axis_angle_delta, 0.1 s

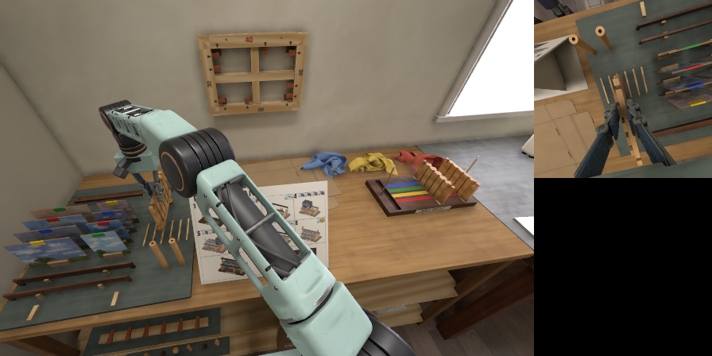R 575 407 200, 0 1 -100, -2 100 1, 15. Base. Camera 3 123 745, 74 -11 -67, -15 -99 0

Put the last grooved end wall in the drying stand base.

position: 2.5 -4.4 1.2; rotation: -0.75 -0.66 0.01 0.3; gripper: 0.8
base: 0.0 0.0 0.0
